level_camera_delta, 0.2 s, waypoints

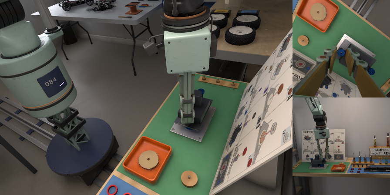R 55 377 367, 0 100 0, 9 0 100, 29. Camera 475, -10 65 76, 99 15 0

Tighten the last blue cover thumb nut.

R500500499500460500500
